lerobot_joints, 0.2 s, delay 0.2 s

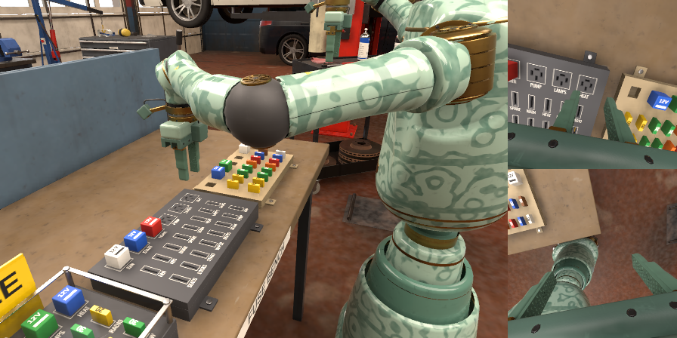R joints 142 61 -101 132 -98 119 -150, 331 -241 300, 0 0 -100, 0 -100 0, 110. L joints 88 44 -80 88 119 -114 80, 549 268 105, 0 1 -100, 0 -100 -1, 36. Torso joints 289. Base. Camera 172 838 427, 33 -84 -43, -93 -36 -1
{"right_j1.pos": 141.6, "right_j2.pos": 61.2, "right_j3.pos": -101.1, "right_j4.pos": 131.8, "right_j5.pos": -97.7, "right_j6.pos": 118.7, "right_j7.pos": -149.7, "right_grip.pos": 100, "left_j1.pos": 88.2, "left_j2.pos": 44.4, "left_j3.pos": -79.6, "left_j4.pos": 87.9, "left_j5.pos": 119.1, "left_j6.pos": -113.5, "left_j7.pos": 80.0, "left_grip.pos": 32, "t1.pos": 288.7, "forward.pos": 0.0, "left.pos": 0.0, "turn_left.pos": 0.0}

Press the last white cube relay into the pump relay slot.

{"right_j1.pos": 141.6, "right_j2.pos": 61.2, "right_j3.pos": -101.1, "right_j4.pos": 131.8, "right_j5.pos": -97.7, "right_j6.pos": 118.7, "right_j7.pos": -149.7, "right_grip.pos": 100, "left_j1.pos": 90.5, "left_j2.pos": 32.1, "left_j3.pos": -82.9, "left_j4.pos": 86.3, "left_j5.pos": 119.3, "left_j6.pos": -112.6, "left_j7.pos": 90.5, "left_grip.pos": 32, "t1.pos": 288.7, "forward.pos": 0.0, "left.pos": 0.0, "turn_left.pos": 0.0}
